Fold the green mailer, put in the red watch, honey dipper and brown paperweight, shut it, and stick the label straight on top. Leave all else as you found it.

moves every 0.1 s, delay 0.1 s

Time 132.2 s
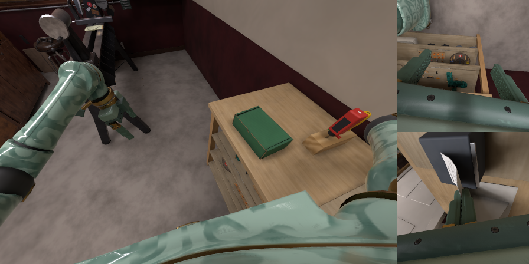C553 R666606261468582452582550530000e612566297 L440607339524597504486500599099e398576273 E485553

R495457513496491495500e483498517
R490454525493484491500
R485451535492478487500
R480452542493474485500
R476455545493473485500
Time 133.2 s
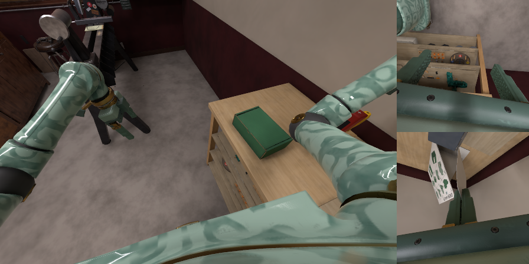C553 R647564298546567441555531578000e578579312 L440607339524597503486500599099e398576273 E485553

R454487550490467490500e465526486
R450491548490466491500e469525483
R448495547489466492500e471524481
R446499545489466492500e474522480
R444501544489465493500e478519479
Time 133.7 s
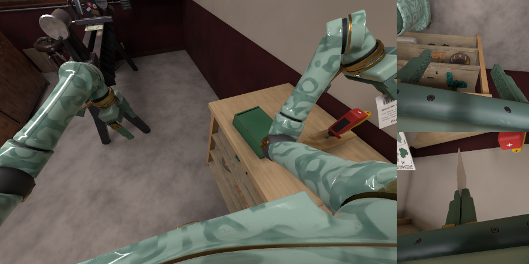C553 R622558324583547471509541591000e560592305 L440607339524597503486500599099e398576273 E485553

R441504542489465493500e481517479
R440505541489465492500
R438508539489465492500
R436510537489465493500
R433512533489466493500e493510484
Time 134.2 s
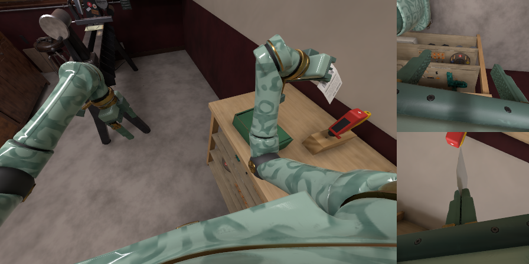C553 R592560345592534519464559572000e550601295 L440607339524597503486500599099e398576273 E485553

R432513530490466493500
R430515526490466493500
R428517523489465493500
R427517518490465493500e500505491
R426518514490465493500e502504494
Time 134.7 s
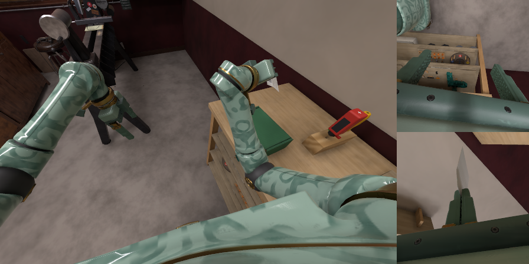C553 R556567360571531563441575529000e547605288 L440607339524597503486500599099e398576273 E485553

R426519509490465494500e501503495
R424520504490465494500e499502497
R423519498490464494500e499501498
R423519493490464494500e498500499
R425519487490464494500e498499501
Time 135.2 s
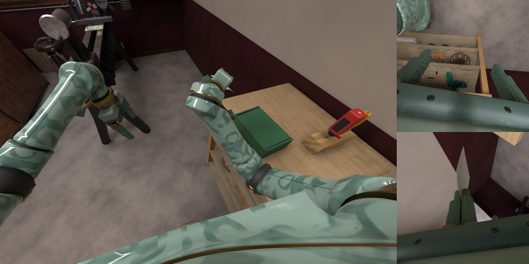C553 R518576363527538588448583480000e547606286 L440607339524597503486500599099e398576273 E485553

R426521482490464493500e497499502
R427521476490464493500e496498503
R429521471490463493500e495496504
R432521466490463493500e494496505
R437519463490465494500e492495505
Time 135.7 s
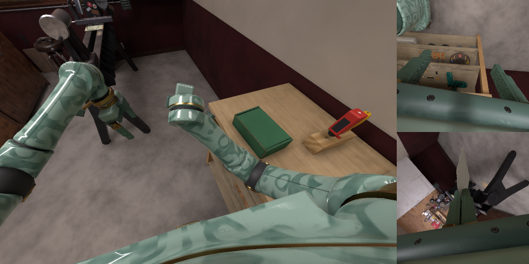C553 R481587353478553582483581443000e544605288 L440607339524597504486500599099e398576273 E485553

R451515467492472496500e492496504
R467510475494480497500e494497503
R484506486e497499502
R495502494498496500500e499499501
hold
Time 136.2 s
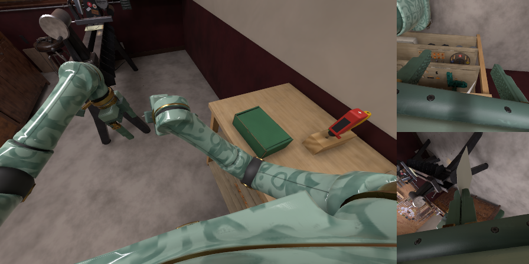C553 R462592341456563564511574434000e541603290 L440607339524597504486500599099e398576273 E485553

hold
hold
B501501496
B503503489
B505506481
